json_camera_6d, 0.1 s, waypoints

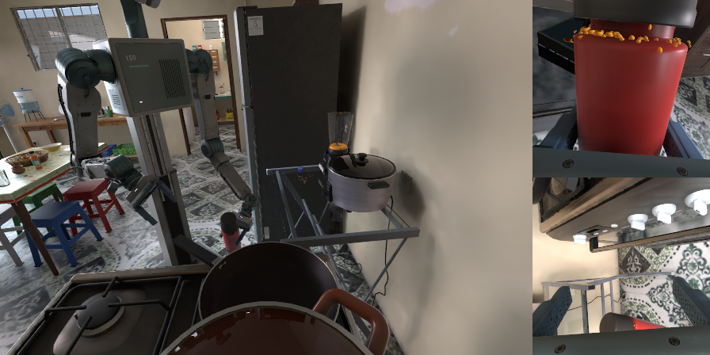R -352 112 851, 71 71 1, -69 69 25, 110. L -166 277 1131, -45 74 -51, -89 -36 28, 74. Camera 1422, -6 -91 -42
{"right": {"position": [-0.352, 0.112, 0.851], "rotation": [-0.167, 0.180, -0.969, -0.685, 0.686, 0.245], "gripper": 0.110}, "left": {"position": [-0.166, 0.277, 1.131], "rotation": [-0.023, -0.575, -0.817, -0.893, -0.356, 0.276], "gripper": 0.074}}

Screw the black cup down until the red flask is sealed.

{"right": {"position": [-0.310, 0.182, 0.958], "rotation": [0.224, 0.450, -0.865, -0.805, 0.585, 0.096], "gripper": 0.110}, "left": {"position": [-0.208, 0.323, 1.128], "rotation": [-0.354, -0.531, -0.770, -0.700, -0.395, 0.595], "gripper": 0.064}}
